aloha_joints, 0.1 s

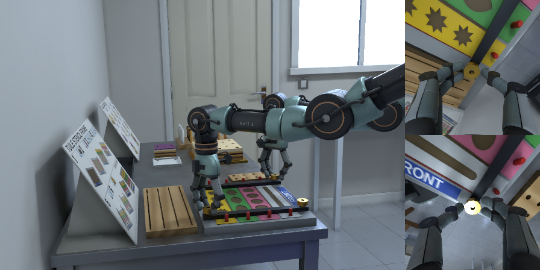R joints 39 -13 61 -10 -100 24, 609 -126 61, 0 0 -100, 95 -30 0, 32, tips 0 -25 146, 12 24 146, -12 24 147. L joints 54 -2 37 -1 -90 -24, 666 221 61, 0 0 -100, -90 43 0, 31, tips 0 25 145, 12 -24 147, -12 -24 147. Torso joints 800. Base. Camera 170 1059 450, 51 -84 -20, -86 -51 -3
[0.940, -0.030, 0.640, -0.020, -1.578, -0.416, 0.25, 0.000, 0.025, 0.145, 0.012, -0.024, 0.147, -0.012, -0.024, 0.147, 0.685, -0.225, 1.065, -0.178, -1.754, 0.416, 0.25, 0.000, -0.025, 0.146, 0.012, 0.024, 0.146, -0.012, 0.024, 0.147, 0.800, 0.000, 0.000, 0.000]

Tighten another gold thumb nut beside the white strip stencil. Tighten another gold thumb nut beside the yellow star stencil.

[0.937, -0.031, 0.645, -0.019, -1.581, 0.109, 0.25, 0.000, 0.025, 0.145, 0.012, -0.023, 0.147, -0.012, -0.023, 0.147, 0.684, -0.224, 1.067, -0.176, -1.756, -0.110, 0.25, 0.000, -0.025, 0.146, 0.012, 0.024, 0.146, -0.012, 0.024, 0.147, 0.800, 0.000, 0.000, 0.000]
